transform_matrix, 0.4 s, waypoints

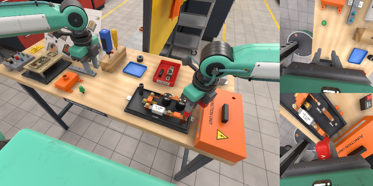R 451 -62 127, 0 0 -100, 80 -61 0, 21. L 482 355 170, 0 0 -100, 100 -7 0, 34. Base. Camera 128 26 543, 60 21 -77, 32 -95 0
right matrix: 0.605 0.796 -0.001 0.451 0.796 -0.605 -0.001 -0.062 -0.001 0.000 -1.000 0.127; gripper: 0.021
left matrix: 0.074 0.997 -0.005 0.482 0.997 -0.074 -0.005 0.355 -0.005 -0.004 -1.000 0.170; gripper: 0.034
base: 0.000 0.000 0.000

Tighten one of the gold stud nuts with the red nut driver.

right matrix: 0.608 0.794 -0.001 0.451 0.794 -0.608 -0.001 -0.061 -0.001 0.000 -1.000 0.122; gripper: 0.000
left matrix: 0.084 0.996 -0.005 0.482 0.996 -0.084 -0.005 0.355 -0.005 -0.005 -1.000 0.169
